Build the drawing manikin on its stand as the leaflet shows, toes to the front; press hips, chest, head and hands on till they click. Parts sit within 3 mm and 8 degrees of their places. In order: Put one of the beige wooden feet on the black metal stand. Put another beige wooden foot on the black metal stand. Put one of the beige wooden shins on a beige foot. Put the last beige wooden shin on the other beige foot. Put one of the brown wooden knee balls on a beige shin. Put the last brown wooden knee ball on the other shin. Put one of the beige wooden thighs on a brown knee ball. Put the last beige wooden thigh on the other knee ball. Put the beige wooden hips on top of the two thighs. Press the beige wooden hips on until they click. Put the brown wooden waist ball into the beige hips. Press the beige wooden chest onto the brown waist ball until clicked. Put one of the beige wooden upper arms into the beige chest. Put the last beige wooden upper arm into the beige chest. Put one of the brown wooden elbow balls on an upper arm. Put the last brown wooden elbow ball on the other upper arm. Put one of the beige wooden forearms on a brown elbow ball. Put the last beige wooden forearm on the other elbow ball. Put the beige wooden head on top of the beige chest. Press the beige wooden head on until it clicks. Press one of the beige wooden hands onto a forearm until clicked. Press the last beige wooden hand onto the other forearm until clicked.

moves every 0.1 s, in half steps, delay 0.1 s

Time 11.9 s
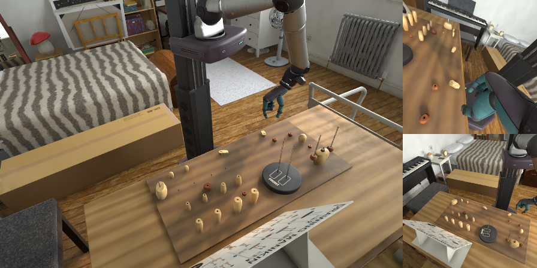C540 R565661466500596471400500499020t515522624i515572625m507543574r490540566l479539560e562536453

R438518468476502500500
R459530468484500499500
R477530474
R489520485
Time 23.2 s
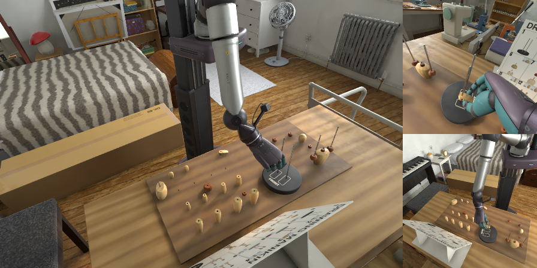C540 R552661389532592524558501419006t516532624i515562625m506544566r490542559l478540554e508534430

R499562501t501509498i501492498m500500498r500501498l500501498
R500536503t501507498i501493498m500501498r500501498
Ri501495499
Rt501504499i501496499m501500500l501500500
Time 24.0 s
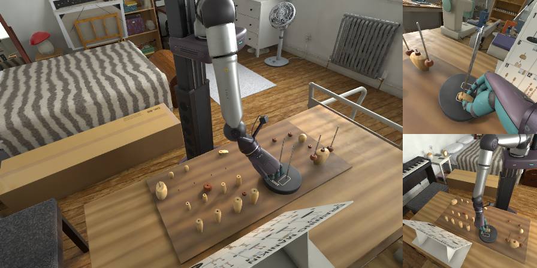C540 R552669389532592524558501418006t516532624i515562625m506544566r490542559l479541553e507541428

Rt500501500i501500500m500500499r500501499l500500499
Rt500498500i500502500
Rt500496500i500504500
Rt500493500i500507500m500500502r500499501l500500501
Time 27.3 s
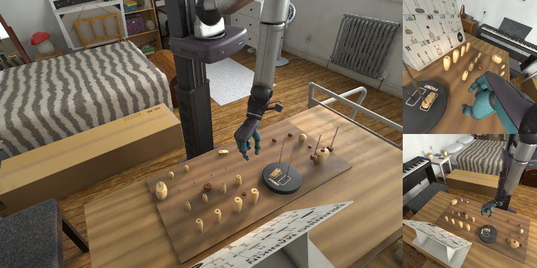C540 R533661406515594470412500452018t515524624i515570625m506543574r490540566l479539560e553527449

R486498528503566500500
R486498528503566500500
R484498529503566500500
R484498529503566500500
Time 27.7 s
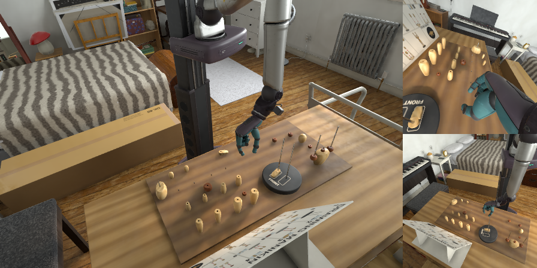C540 R530661411503595468401500488018t515524624i515570625m506543574r490540566l479539560e550527447

R483498528504566498500
R483498528504566498500
R481498526504564498500
R483498525504564498500
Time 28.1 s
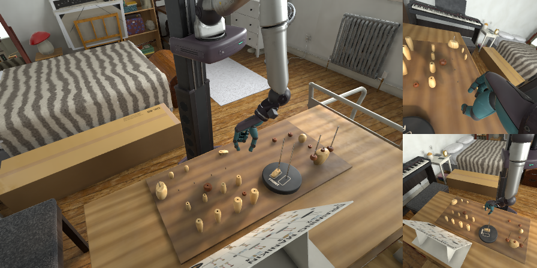C540 R527661415492595470404500526018t515524624i515570625m506543574r490540566l479539560e543528442

R483498525504564498500
R483498525503566500500
R483498525503566500500
R483498525503566497500
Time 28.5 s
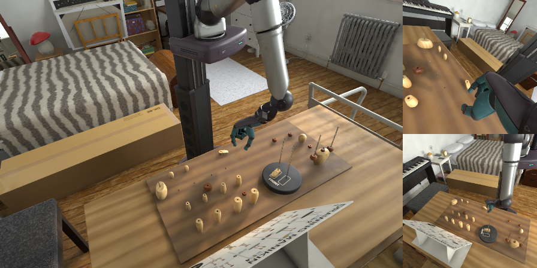C540 R524660419482596477420500560018t515524624i515570625m506543574r490540566l479539560e535530437

R481498524503564497500
R481498524503564497500e419516470
R480498525501564499500e399520468
R479500524500564497500e384520470
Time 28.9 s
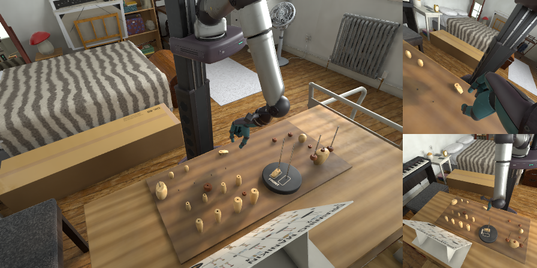C540 R520660424476596486448500585018t515524624i515570625m506543574r490540566l479539560e523532433

R476504521500560497500e387526476
R474514517500554497500e396534481
R474522514501542499500e417536487
R476528508
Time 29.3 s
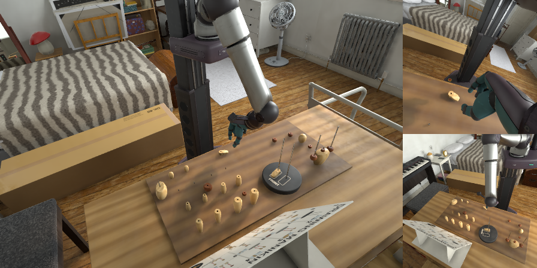C540 R516662427474596494478500597018t515524624i515570625m506543574r490540566l479539560e505537429

R482524505
hold
hold
hold
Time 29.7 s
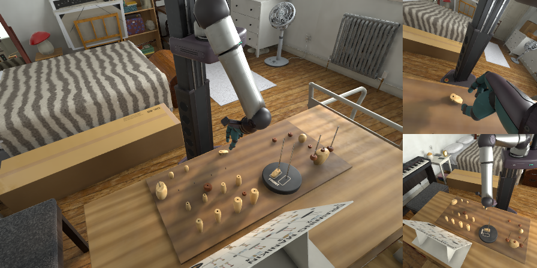C540 R514665427474596495482500598018t515524624i515570625m506543574r490540566l479539560e502540428

R499500501
hold
R499502501
R493510499
R487522499
R481534497
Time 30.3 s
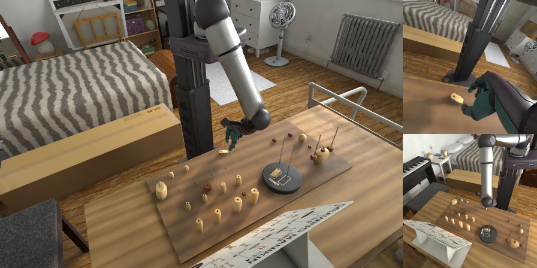C540 R513667427474596495482500598018t515524624i515570625m506543574r490540566l479539560e502541428

R477540495499500499500
R479538497
R480530498
hold
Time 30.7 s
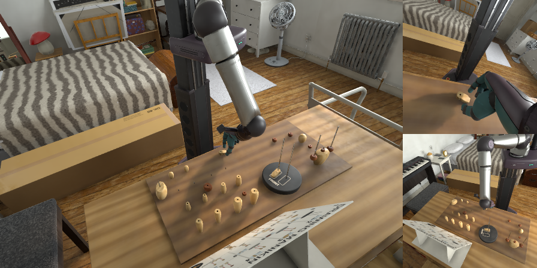C540 R510673426474597495482500598018t515524624i515570625m506543574r490540566l479539560e501546427

R493508502
hold
hold
hold
Rt499505500i500495500
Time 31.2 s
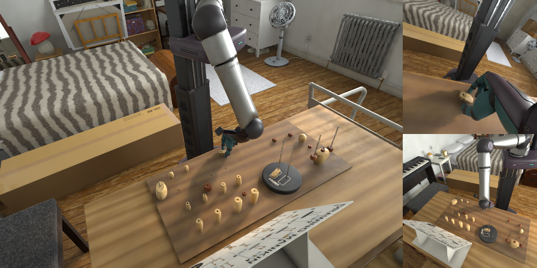C540 R509675426474597495482500598018t515523624i515570625m506543574r490540566l479539560e500547427

hold
Rt500505500i500495500
Rt500505500i500495500
Rt500505500i500495500
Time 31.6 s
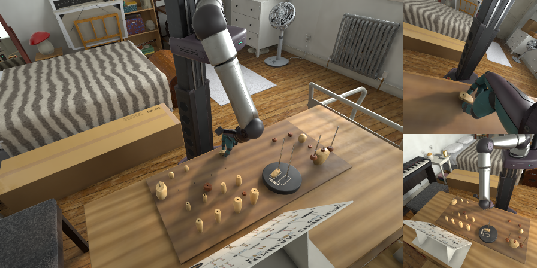C540 R509675426474597495482501598010t515529625i515565625m506543574r490540566l479539560e500547427

Rt500505500i501495500
Rt500505500i501494500
Rt500503499i500497499
Rt501508497i501493497m500500498r500500498l500500499
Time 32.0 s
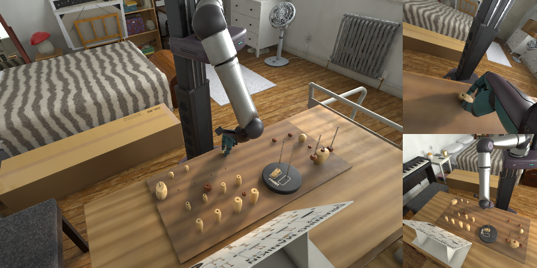C540 R509674426474597495482501598007t515530625i516561626m506543574r490540566l479539560e500547427

Rt501512496i502490496m500500497r500500497l500500497
Rt501513496m500500497l501500497
Rt500508498i501493498m500500497r500500497
Rt500505499i500496499m500500497r500500497l501501498
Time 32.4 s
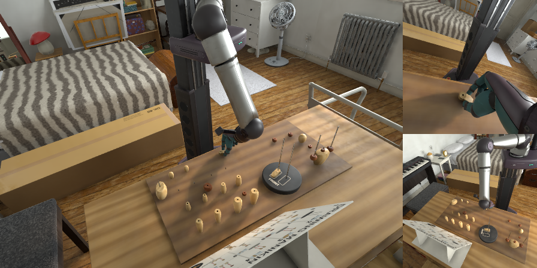C540 R509675426474597495482500598005t515532624i516561625m507543571r491540563l479539557e500547427

Rm500500497l500500498
Rm500500497r499501498l500500498
Rt501505499l500501499
hold
R500484500500498500500
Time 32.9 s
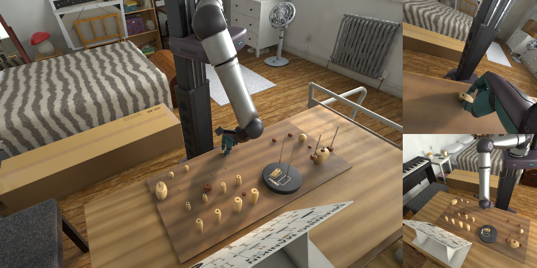C540 R509675426474597495482500598006t515531624i516561625m507544567r490541560l479540554e500547427

R503456500500494500500
R507434495500482500500
R515426489500466500500
R522434485500450500500
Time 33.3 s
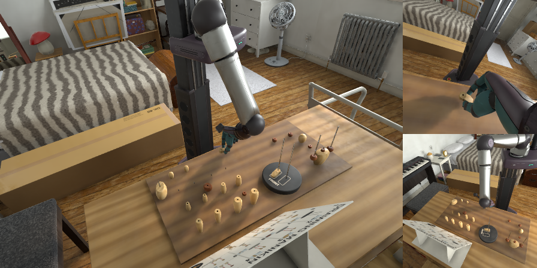C540 R510668425475597493476501597006t515531624i516561625m507544567r490541560l479540554e502540428

R526446480500440500500
R526456480500436500500
R526462480501436501500
R527464479501434501500
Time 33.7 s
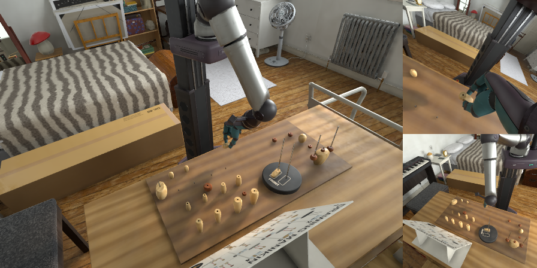C540 R514659422479597486445501584006t515531624i516561625m507544567r490541560l479540554e509532431

R526464477499434501500
R526464477499434501500
R526464477500434500500
R526464477500434500500
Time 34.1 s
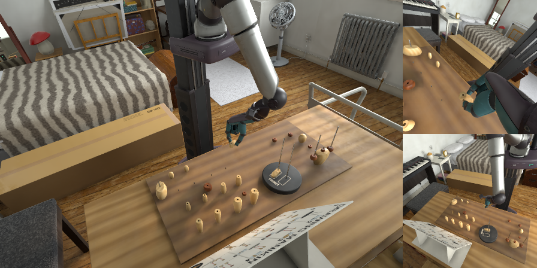C540 R519653417485597479418500557006t515531624i516561625m507544567r490541560l479540554e516525434

R526464477500434500500
R524464476500434500500
R524466476500434500500
R523466478500434500500
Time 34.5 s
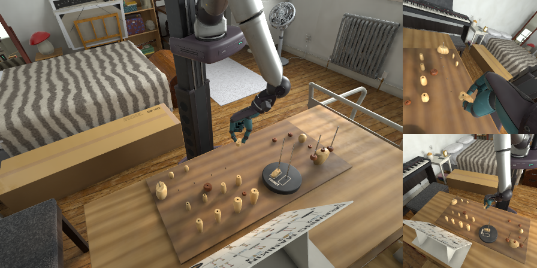C540 R523647413494597475402500522006t515531624i516561625m507544567r490541560l479540554e519518437

R524464476497434500500
R524464476497434500500
R526466475499434499500
R526468475500434500500
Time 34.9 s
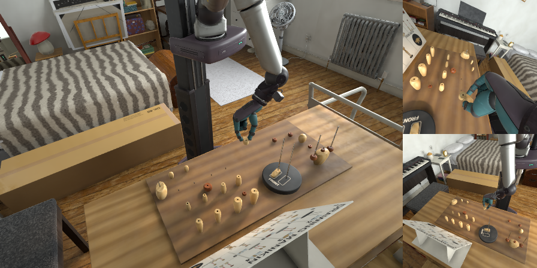C540 R528641409504597474401500483006t515531624i516561625m507544567r490541560l479540554e521511442

R526468475500434500500
R526468472500434500500
R526468472500434500500
R527470470500434500500
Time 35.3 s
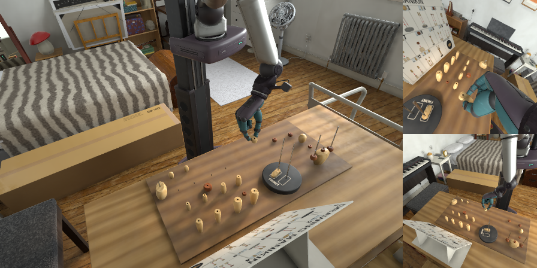C540 R533636404514597478415500447006t515531624i516561625m507544567r490541560l479540554e519505446

R528472472499434499500
R530474470499434499500t501506498i501494498r500501499l500500499
R530474470499434499500t501507498i501493498m500501499
R531474469500434500500t501508498i501492498m500501498r500501498l500501498
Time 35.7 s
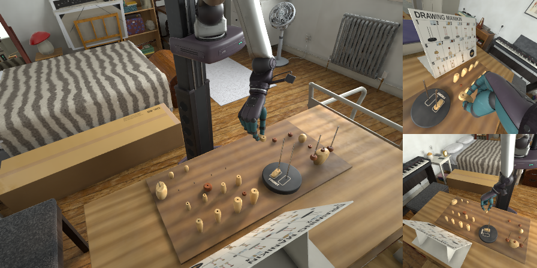C540 R539632399521597485441500419006t516531624i516561625m507544567r490541559l479541554e515500448

R532474467500434500500t501510497i501491497m500500497r500501498
R531474466499434499500t501511497i501490497m500500497r500501498l500501498
R531474466499434499500i502489497r500501498
R530474467499434499500m500501499
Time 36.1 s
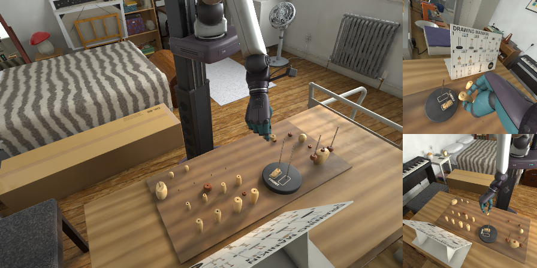C540 R544628394525597494476500403006t516532624i515561625m507544564r490542557l478542552e508499449

R532474467499434499500
R532474467499436499500
R534474466500436500500
R534474466500434500500
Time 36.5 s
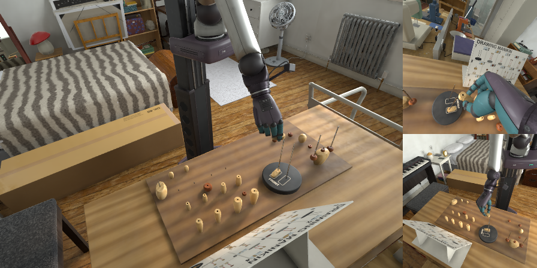C540 R550624388525597503514500401006t516532624i516560626m507545563r490543556l478542551e497500447

R534476466501434499500
R531484469500438497500
R527496470500444497500
R522510479500458497500
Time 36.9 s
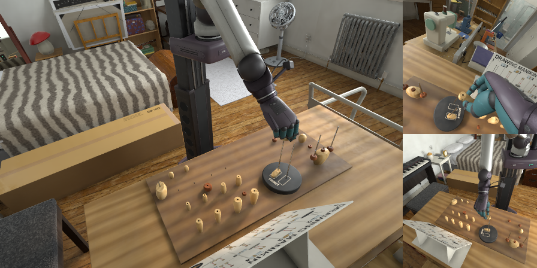C540 R556621383522597513549501413006t516532624i516560626m507545563r490543556l478542551e487508443

R511522488t501507498i500493497
R506524497499490499500t501504499i500496498m500500501
Rm500499502r500499502l501499501
Rm500499503l501499502
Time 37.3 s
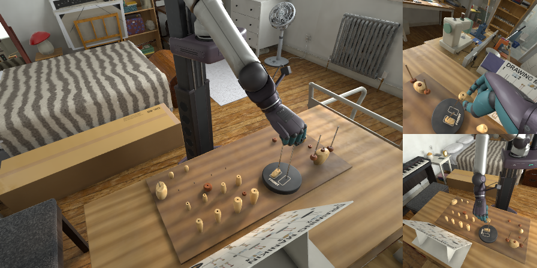C540 R558625381520597516561500421007t516531624i515561625m507545564r490543556l478542551e484515440

hold
hold
R500500503
R500502506499502499500
R500506506
